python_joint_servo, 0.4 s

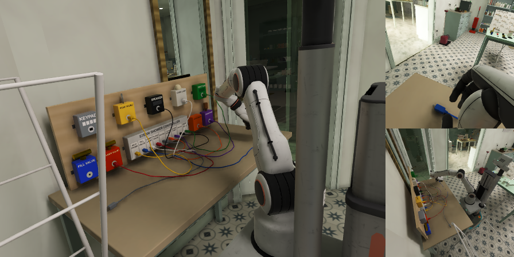R joints 42 31 79 -74 102 118, 395 -550 50, 3 -41 -91, -100 -10 1, 16, tips 24 40 154, 25 94 156, 9 61 105, -14 58 94, -30 56 85. Torso joints 326. Base. Camera -176 591 485, 65 -70 -30, -75 -65 -10
arm.servo_j([0.735, 0.537, 1.376, -1.296, 1.789, 2.060])
arm.gripper.move(0.016)
arm.move_thumb(0.024, 0.040, 0.154)
arm.move_index(0.025, 0.094, 0.156)
arm.move_middle(0.009, 0.061, 0.105)
arm.move_ring(-0.014, 0.058, 0.094)
arm.move_little(-0.030, 0.056, 0.085)
torso.move(0.326)
base.move(0.000, 0.000, 0.000)

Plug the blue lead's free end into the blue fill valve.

arm.servo_j([0.759, 0.592, 1.359, -1.282, 1.741, 2.112])
arm.move_middle(0.009, 0.061, 0.106)
arm.move_ring(-0.014, 0.058, 0.093)
arm.move_little(-0.029, 0.056, 0.084)
